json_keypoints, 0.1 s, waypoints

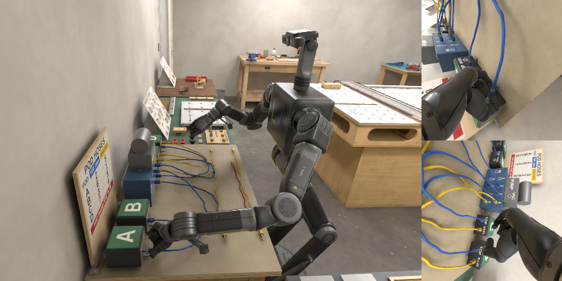R 429 -257 162, 59 -35 -72, 51 86 0, 13, tips 17 28 106, 17 67 107, 7 44 74, -10 40 66, -22 39 59. L 591 413 37, 68 16 -71, 5 97 26, 3, tips 18 -33 106, 21 -58 108, 6 -45 63, -10 -43 56, -22 -42 51. Base. Camera 483 1093 784, -10 -90 -43, -99 9 5
{"right": {"points": [357.9, -214.8, 248.4, 420.8, -271.3, 161.7, 437.6, -242.9, 161.6], "thumb": [17.2, 27.6, 106.4], "index": [17.3, 67.0, 107.4], "middle": [6.6, 43.9, 73.8], "ring": [-10.2, 39.9, 65.7], "little": [-21.6, 38.9, 59.0]}, "left": {"points": [509.3, 394.0, 122.7, 591.7, 424.0, 40.0, 590.7, 401.8, 34.1], "thumb": [17.8, -33.5, 106.2], "index": [21.3, -58.1, 108.4], "middle": [6.5, -44.7, 62.7], "ring": [-10.4, -43.1, 55.8], "little": [-22.0, -41.8, 51.0]}, "base": [0.0, 0.0, 0.000]}

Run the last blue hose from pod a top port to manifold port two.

{"right": {"points": [358.3, -215.6, 248.8, 421.2, -272.1, 162.0, 437.9, -243.8, 161.9], "thumb": [17.1, 27.4, 106.4], "index": [16.9, 67.0, 107.3], "middle": [6.6, 44.0, 73.5], "ring": [-10.3, 39.9, 65.6], "little": [-21.0, 38.7, 58.8]}, "left": {"points": [511.1, 392.8, 118.9, 599.4, 419.8, 41.7, 598.5, 400.6, 36.5], "thumb": [20.8, -57.2, 89.5], "index": [23.9, -36.3, 91.1], "middle": [6.5, -43.7, 63.9], "ring": [-10.2, -42.6, 55.9], "little": [-21.1, -40.4, 51.5]}, "base": [-0.1, 0.0, -0.001]}
